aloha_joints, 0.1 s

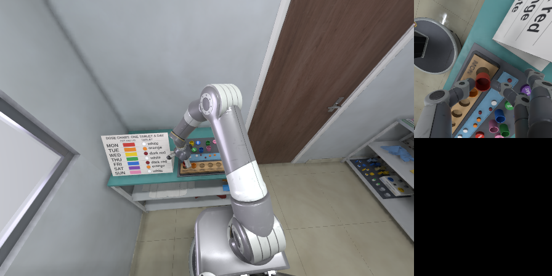R joints -12 47 21 106 -38 38 15, 526 250 91, 0 0 -100, 90 44 0, 31, tips 0 -29 175, 30 96 176, 0 26 177, -30 95 177. Torso joints 874. Base. Camera 18 149 920, 65 -6 -76, -10 -100 0
[-0.204, 0.812, 0.360, 1.847, -0.667, 0.664, 0.258, 0.21, 0.000, -0.029, 0.175, 0.030, 0.096, 0.176, 0.000, 0.026, 0.177, -0.030, 0.095, 0.177, 0.874, 0.000, 0.000, 0.000]

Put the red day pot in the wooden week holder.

[-0.211, 0.824, 0.356, 1.842, -0.669, 0.657, 0.265, 0.11, 0.000, -0.023, 0.175, 0.030, 0.096, 0.176, 0.000, 0.018, 0.175, -0.030, 0.096, 0.176, 0.874, 0.000, 0.000, 0.000]
